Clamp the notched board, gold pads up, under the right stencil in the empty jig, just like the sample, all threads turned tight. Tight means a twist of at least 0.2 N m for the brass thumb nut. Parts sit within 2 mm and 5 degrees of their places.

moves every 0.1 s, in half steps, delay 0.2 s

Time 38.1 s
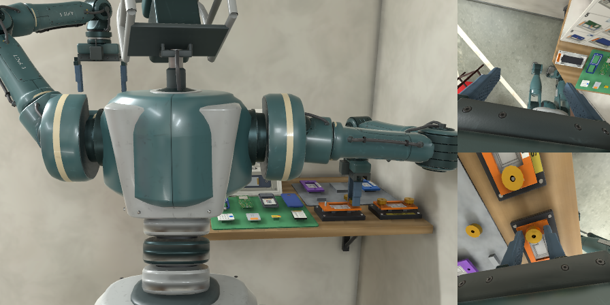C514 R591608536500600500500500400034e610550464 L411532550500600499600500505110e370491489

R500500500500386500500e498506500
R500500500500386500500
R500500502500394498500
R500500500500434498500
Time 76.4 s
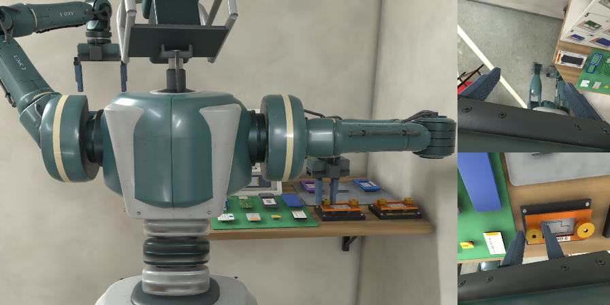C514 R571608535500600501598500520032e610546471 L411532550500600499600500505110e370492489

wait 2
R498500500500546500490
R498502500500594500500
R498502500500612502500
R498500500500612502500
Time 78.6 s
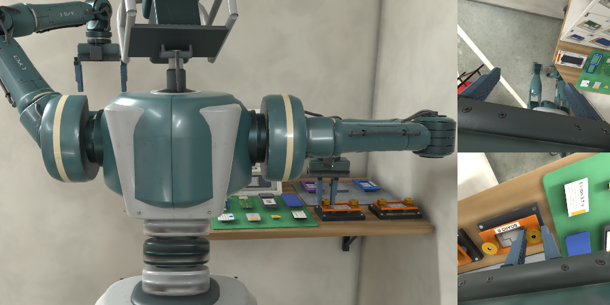C514 R571608535500600500400500502026e610545471 L411532550500600499600500505110e370492489

R500500502502614502500
R500500502502614502500
R500500502500614500500
R500500502500614500500
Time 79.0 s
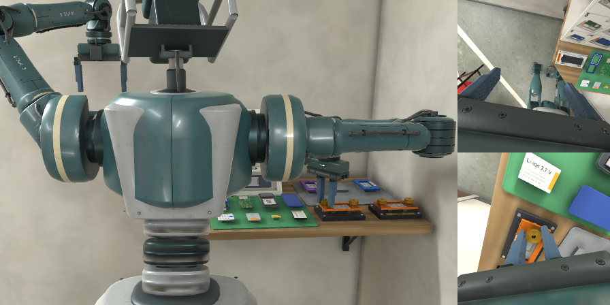C514 R571608535500600500434500576026e610545471 L411532550500600499600500505110e370492489

R500500502502614500500
R500500502502606500510
R500500500502566500508
R500502500500524500500
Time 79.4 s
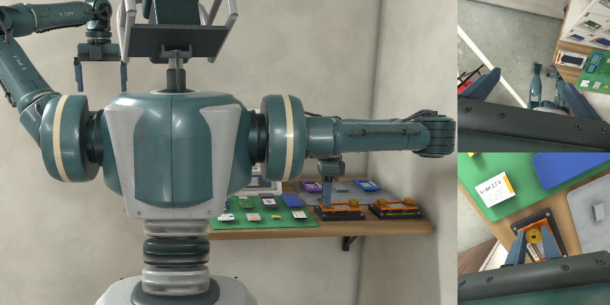C514 R571608535500600500523500597026e610545471 L411532550500600499600500505110e370492489

hold
R500500500500492500500
R500500498500454500500
R500500500500412500500
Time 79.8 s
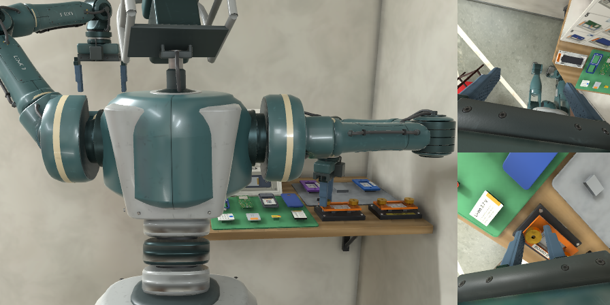C514 R571608535501600500550499587034e610545471 L411532550500600499600500505110e370492489

R500500500500390500500
R500500500500386500500
R500500500500388500500
R500500500500388500500
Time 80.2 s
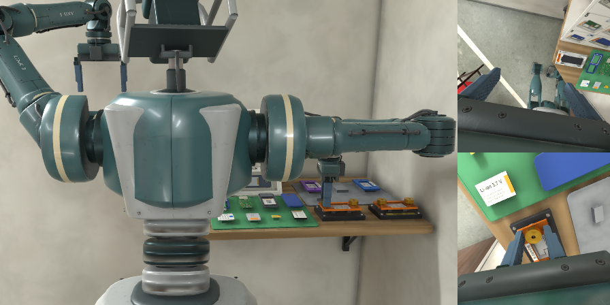C514 R571608535500600500499500600034e610545471 L411532550500600499600500505110e370492489

R500500500500386498500
R500500500500386498500
R500500500500386500500
R500500500500386500500
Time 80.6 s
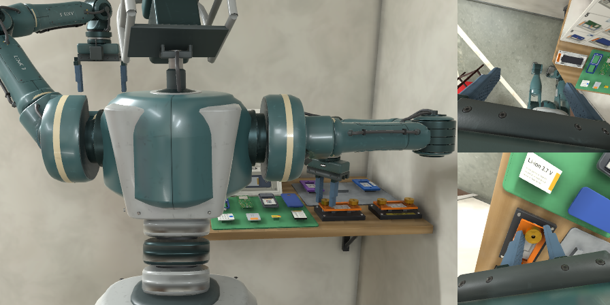C514 R571608535500600500433500574034e610545471 L411532550500600499600500505110e370492489

R500500500500386500500
R500500500500388500500
R500500500500388500500
R500500500500386498500
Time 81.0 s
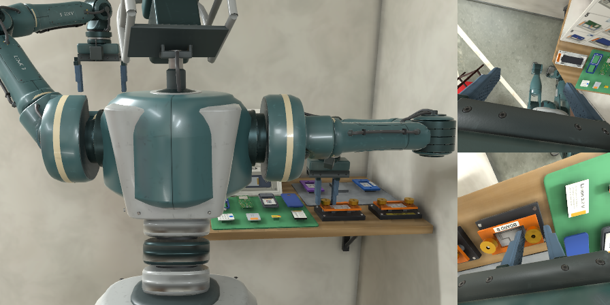C514 R571608535500600500401500488034e610545471 L411532550500600499600500505110e370492489

R500500500500386498500
R500500500500386500500e502504500
R500500500500386500500
R500500500500386500500
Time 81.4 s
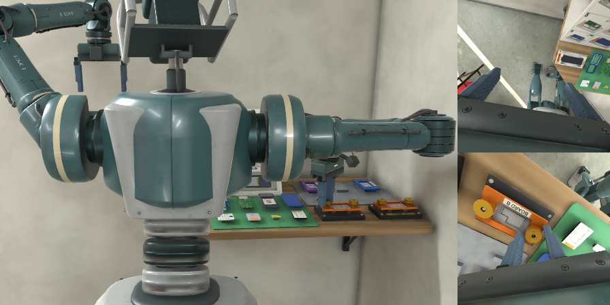C514 R571608535501600500442501419034e610545471 L411532550500600499600500505110e370492489

R500500500500386500500
R500500500500388500500
R500500500500388498500
R500500500500388498500
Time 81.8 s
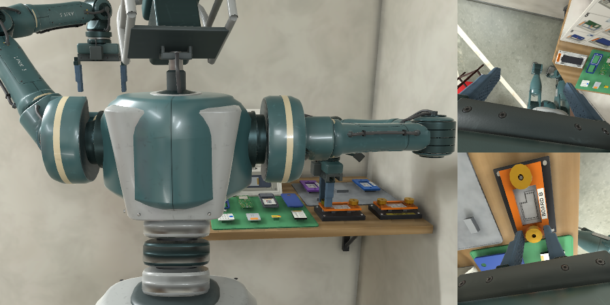C514 R571608535500600500522500402034e610545471 L411532550500600499600500505110e370492489

R500500500500386500500
R500500500500386500500
R502500500500386498500
R500500500500394498500
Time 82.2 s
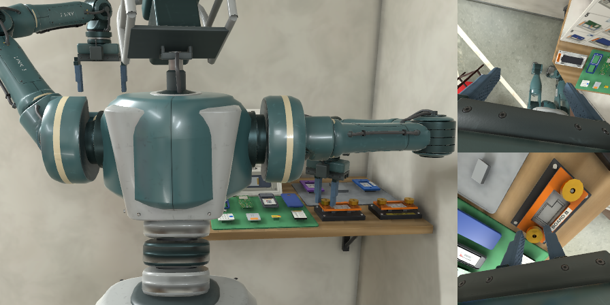C514 R571608535500600501587500451034e610545471 L411532550500600499600500505110e370492489

R500500500500432500500
hold
hold
R500500500500500500485
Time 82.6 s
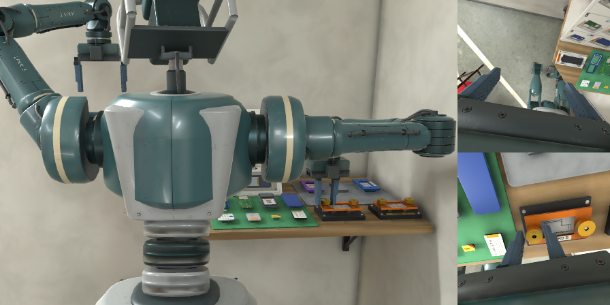C514 R571608535500600501598500519034e610545471 L411532550500600499600500505110e370492489

hold
hold
hold
hold
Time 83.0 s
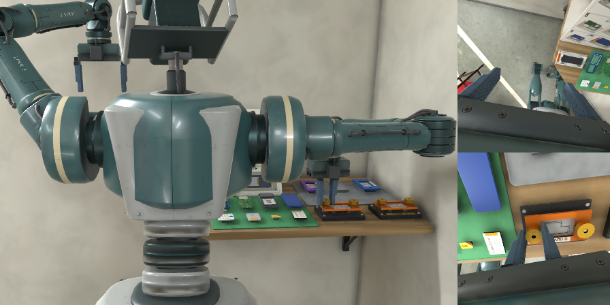C514 R571608535500600501598500520026e610545471 L411532550500600499600500505110e370492489

hold
R500500500500548500490
R500500500500594500500
R498500500500612500500
R498500500500612502500
R498500500500612502500
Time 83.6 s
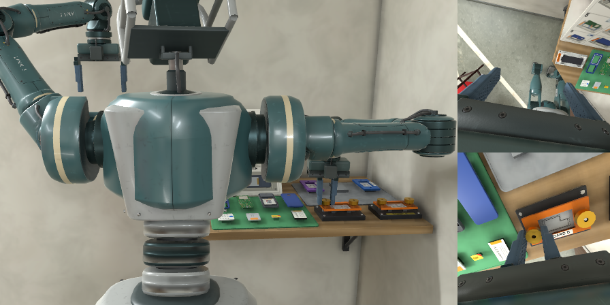C514 R571608535500600501599500487025e610545471 L411532550500600499600500505110e370492489

R498500500500612502500
R498500500500614502500
R498500500500614502500
R498500500500614502500
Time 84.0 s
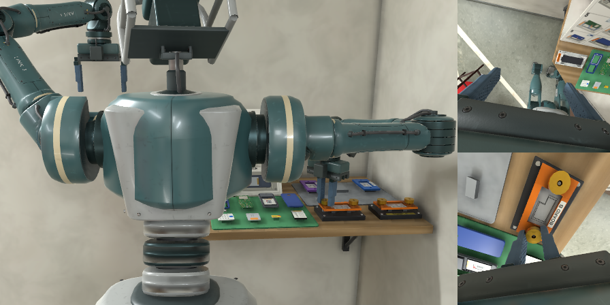C514 R571608535501600500557500418024e610545471 L411532550500600499600500505110e370492489

R498500500502614502500
R498500502502612502500
R498500502502614502500
R498500502502614502500
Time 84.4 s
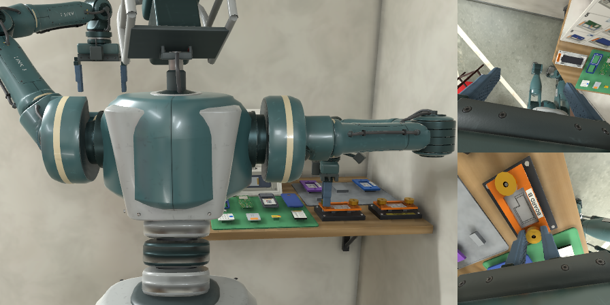C514 R571608535501600500477500403024e610545471 L411532550500600499600500505110e370492489

R498500502502614502500
R498500502500614500500
R498500502500614500500
R498500502502612502500
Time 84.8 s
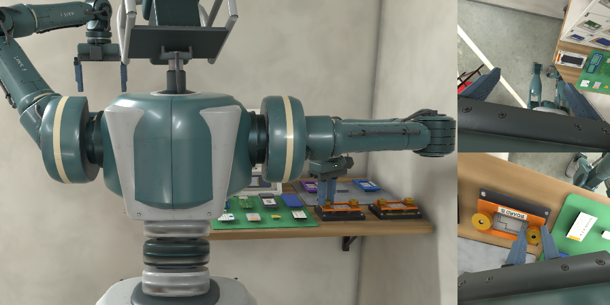C514 R571608535500600500412500452024e610545471 L411532550500600499600500505110e370492489

R498500502502612500500
R498500502502614500500
R498500502502614502500
R500500502502614502500
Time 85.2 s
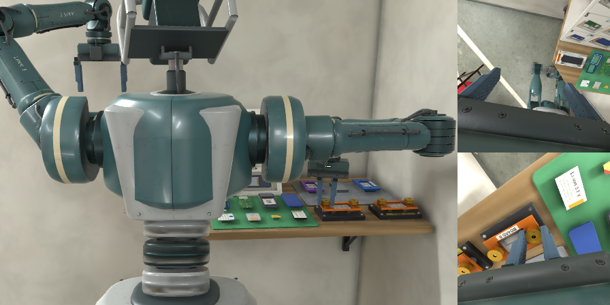C514 R571608535500600500402500522024e610545471 L411532550500600499600500505110e370492489

R500500502502614500500
R500500502502614500500
R500500502502614502500
R500500502502614502500
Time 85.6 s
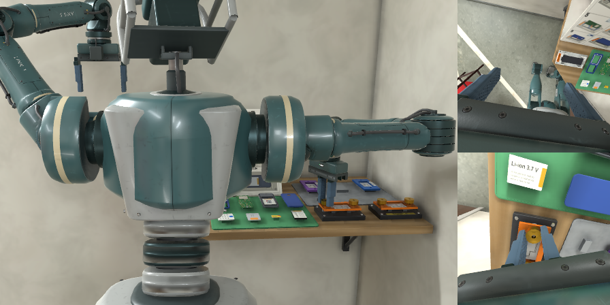C514 R571608535501600500461500592024e610545471 L411532550500600499600500505110e370492489

R500500502502606500510
R500500502500568500500
hold
hold
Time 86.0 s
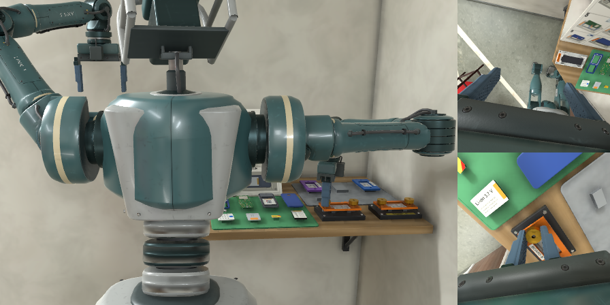C514 R571608535500600500540500591024e610545471 L411532550500600499600500505110e370492489

R500500498502492500500
R500500498500454500500
R500500500500412500500
R500500500500390500500
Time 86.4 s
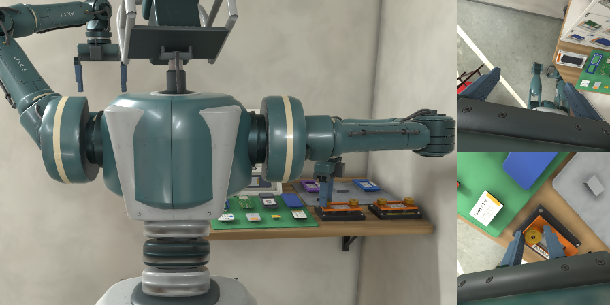C514 R571608535500600500549500587034e610545471 L411532550500600499600500505110e370492489

R500500500500386500500
R500500500500386498500
R500500500500386498500
R500500500500386500500
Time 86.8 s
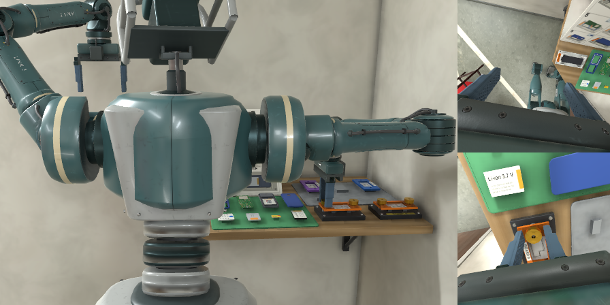C514 R571608535500600500488500599034e610544471 L411532550500600499600500505110e370492489

R500500500500386500500
R500500500500388500500
R500500500500388500500
R500500500500388500500
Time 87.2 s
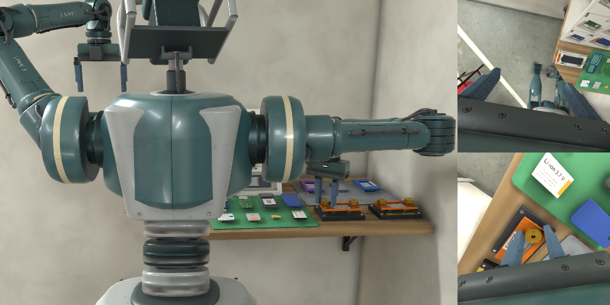C514 R571608535500600500413500549034e610544471 L411532550500600499600500505110e370492489

R500500500500386500500
R500500500500386500500
R500500500500386500500
R500500500500386500500
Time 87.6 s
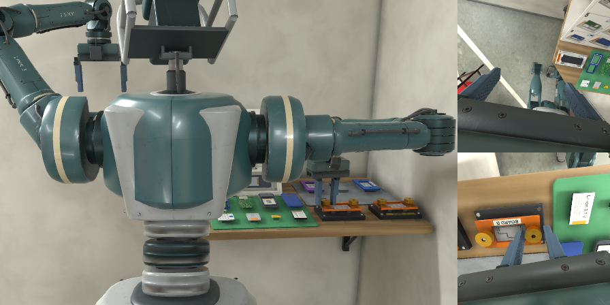C514 R571608535500600500402500478034e610544471 L411532550500600499600500505110e370492489

R500500500500386498500
R500500500500388498500
R500500500500388500500
R500500500500386500500
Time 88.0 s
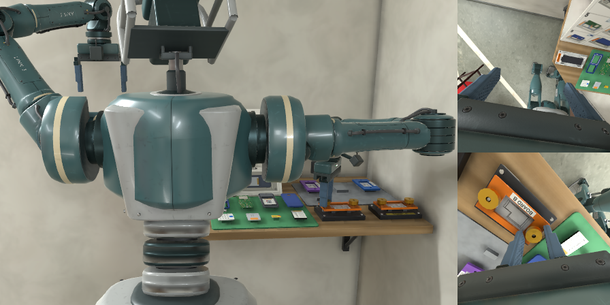C514 R571608535500600500460500408034e610544471 L411532550500600499600500505110e370492489

R500500500500386500500
R500500500500386500500
R500500500500388500500e500508500 Le500500502
R500500500500388500500
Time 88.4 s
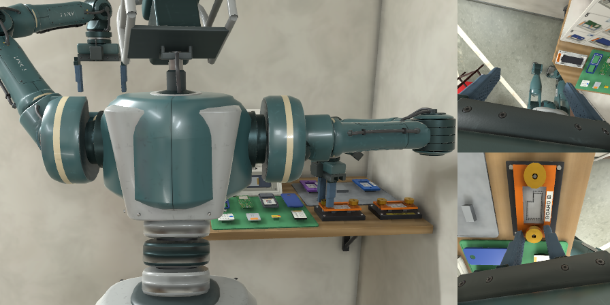C514 R571608535500600500532500405034e610544471 L411532550500600499600500505110e370492489

R500498502500378498500
R500500500500382498500
R500502500500394500500
R500500500500432500500
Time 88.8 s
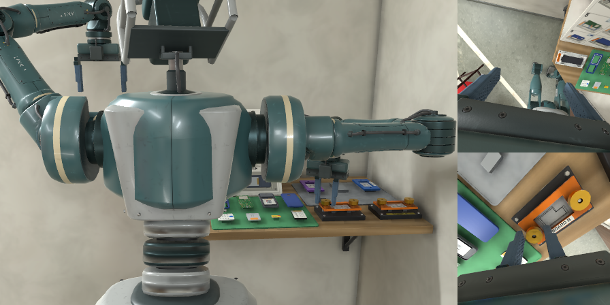C514 R571608535500600500595500470034e610545471 L411532550500600499600500505110e370492489

R500500500
hold
R500500500500500500485
hold
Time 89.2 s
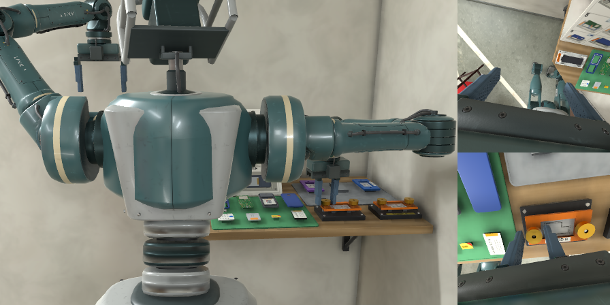C514 R571608535500600501598500520034e610545471 L411532550500600499600500505110e370492489

hold
hold
hold
hold
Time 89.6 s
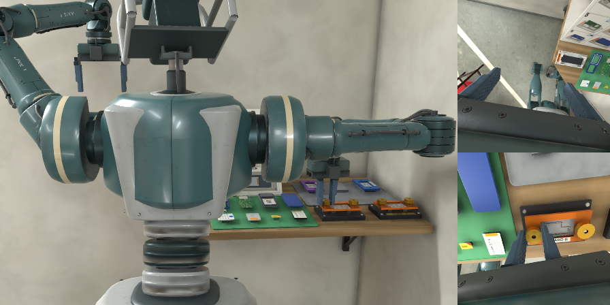C514 R571608535500600501598500520026e610545471 L411532550500600499600500505110e370492489

R500500500500546500490
R500500500500594500500
R498500500500612500500
R498500500500612502500
R498500500500614502500
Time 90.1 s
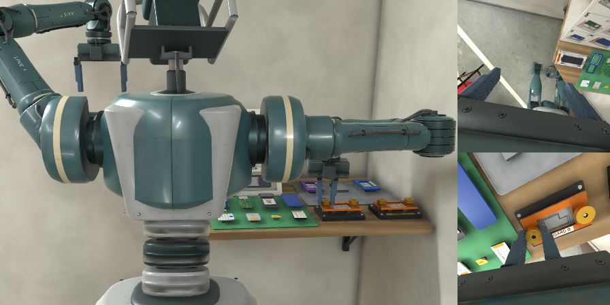C514 R571608535500600500599500487025e610545471 L411532550500600499600500505110e370492489

R498500500500614502500
R498500500500614502500
R498500500500614502500
R498500500500614500500
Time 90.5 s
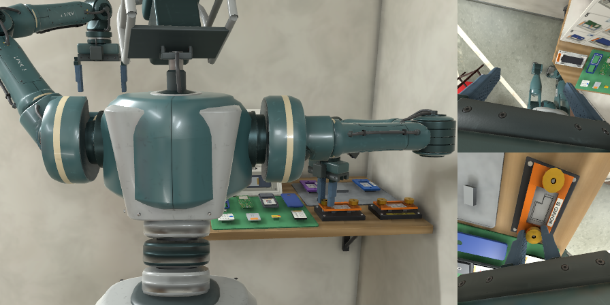C514 R571608535500600500548500412025e610545471 L411532550500600499600500505110e370492489

R498500500500612500500
R498500500502612500500
R498500502502614502500
R498500502502614502500
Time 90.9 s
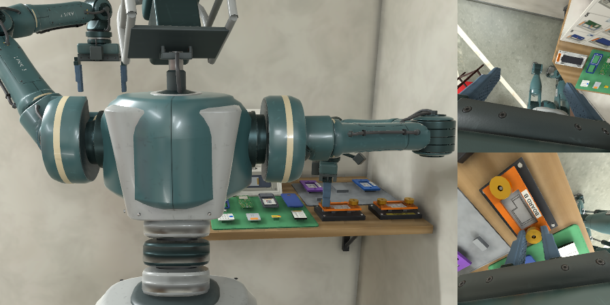C514 R571608535501600500468500405025e610545471 L411532550500600499600500505110e370492489

R498500502500614500500
R498500500500614500500
R498500500500614500500
R498500500500614500500
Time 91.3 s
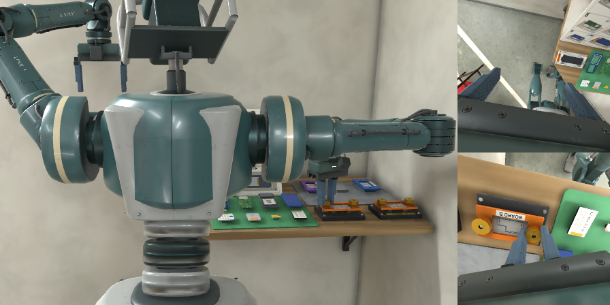C514 R571608535500600500408500461024e610545471 L411532550500600499600500505110e370492489

R498500500502614500500
R498500500502614500500
R498500500500612502500
R498500500500612502500
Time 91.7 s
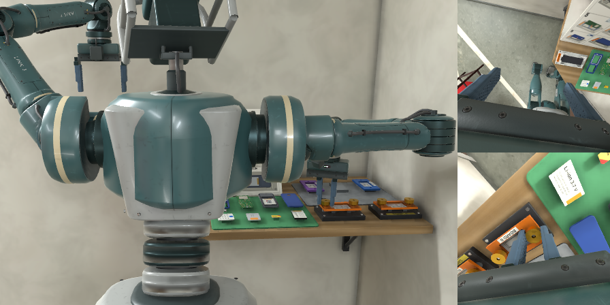C514 R571609535501600500410501543024e610545471 L411532550500600499600500505110e370492489

R498500500502614502500
R498500500502614502500
R498500500502614502500
R498500500500614502500
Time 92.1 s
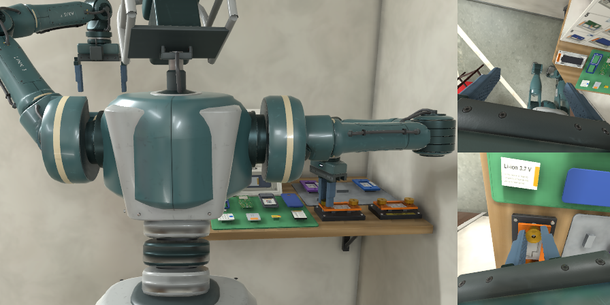C514 R571609535501600500471500596024e610545471 L411532550500600499600500505110e370492489

R498500502500606502510
R498500502500568500500
hold
hold
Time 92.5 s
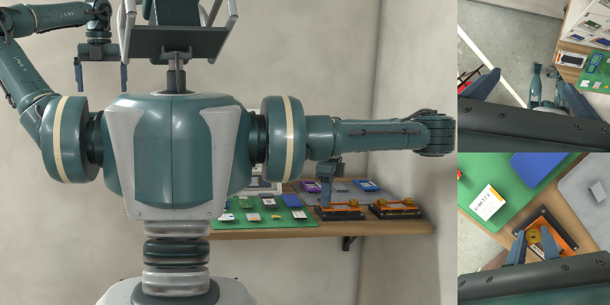C514 R571609535500600500546500589030e610545471 L411532550500600499600500505110e370492489

R500500498500492502500
R500500498500454500500
R500500500500412500500
R500500502500390500500
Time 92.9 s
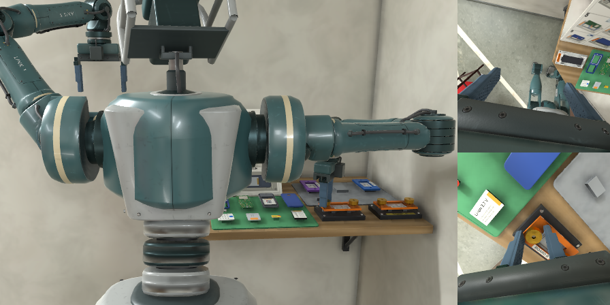C514 R571609535500600500545500589034e610545471 L411532550500600499600500505110e370492489

R502500500500386500500
R500500500500386500500
R500500500500386500500
R500500500500388500500
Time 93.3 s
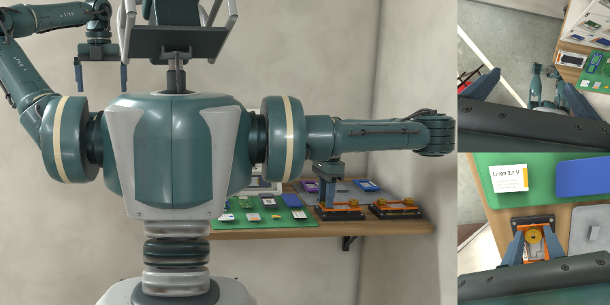C514 R571609535500600500468500595034e610545471 L411532550500600499600500505110e370492489

R500500500500388500500
R500500500502386500500
R500500500502386500500
R500500500500386498500
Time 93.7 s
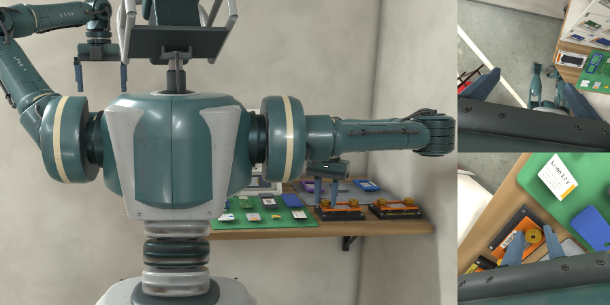C514 R571609535500600500413500549034e610545471 L411532550500600499600500505110e370492489

R500500500500386498500
R500500500500388500500
R500500500500388500500
R500500500500388500500
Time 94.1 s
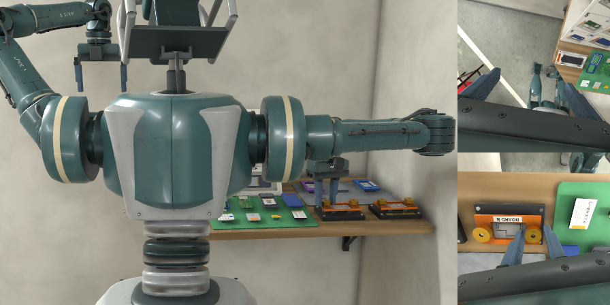C514 R571609535500600500409501458034e610544471 L411532550500600499600500505110e370492489

R500500500500386498500
R502500500500386498500
R500500500500386500500
R500500500500386500500e500508500 Le500500500
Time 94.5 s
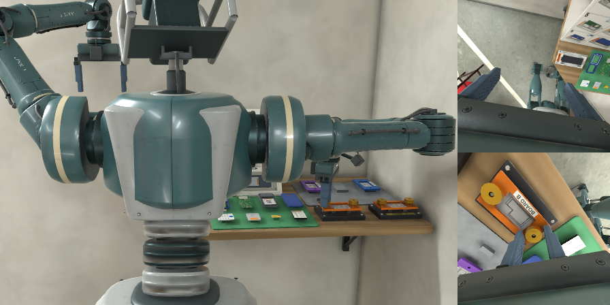C514 R571609535501600501470501405034e610544471 L411532550500600499600500505110e370492489

R500500500500386500500
R500498502500380500500
R500500500498382498500
R500502500500386498500
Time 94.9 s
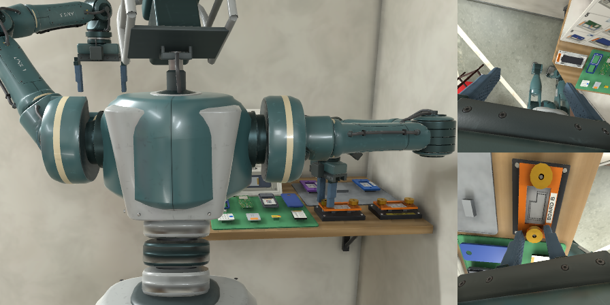C514 R571609535500600501540501408034e610545471 L411532550500600499600500505110e370492489

R500500500500386500500
R500500498500388500500
R500500500500394500500
R500500500500432498500
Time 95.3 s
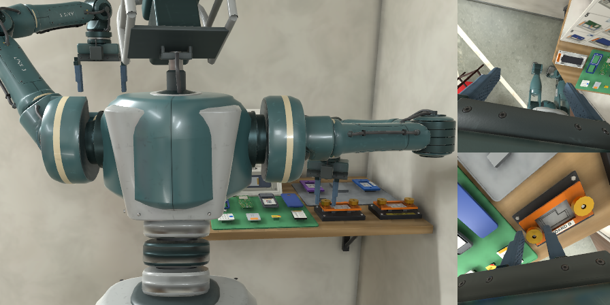C514 R571609535500600500595500470034e610545471 L411532550500600499600500505110e370492489

hold
R500500500500496500500
R500500500500500500485
hold
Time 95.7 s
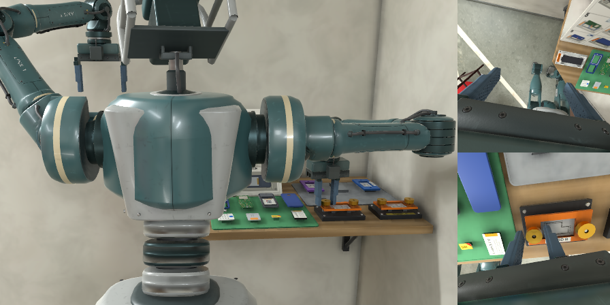C514 R571609535501600500598499520034e610545471 L411532550500600499600500505110e370492489

hold
hold
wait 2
R500500500500544502490
R500500500500588502500
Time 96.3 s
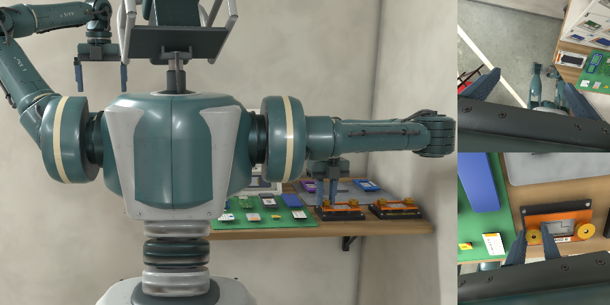C514 R571609535501600500598499520026e610545471 L411532550500600499600500505110e370492489

R498500500500604502500
R498500500500606500500
R498500500500606502500
R498500500500606502500
